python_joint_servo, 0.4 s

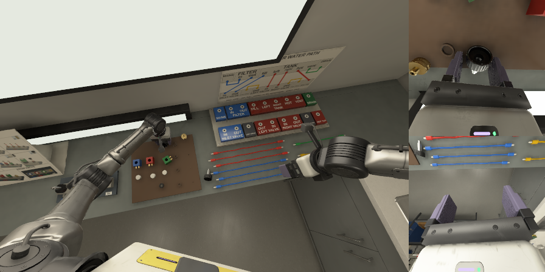R joints -46 138 18 135 84 -38 45, 370 -269 331, 7 5 -100, 52 -85 -1, 94. L joints 20 31 -36 82 43 -90 -140, 445 289 33, -16 -4 -99, -27 96 0, 53. Torso joints 613. Base. Head 12 69. Camera 215 12 836, 36 8 -93, 21 -98 0
right.servo_j([-0.806, 2.417, 0.319, 2.357, 1.467, -0.655, 0.794])
right.gripper.move(0.094)
left.servo_j([0.342, 0.548, -0.620, 1.429, 0.748, -1.574, -2.444])
left.gripper.move(0.053)
torso.move(0.613)
base.move(0.000, 0.000, 0.000)
head.move(0.211, 1.199)

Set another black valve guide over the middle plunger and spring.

right.servo_j([-0.805, 2.416, 0.319, 2.358, 1.468, -0.656, 0.793])
left.servo_j([0.354, 0.544, -0.619, 1.414, 0.769, -1.599, -2.452])
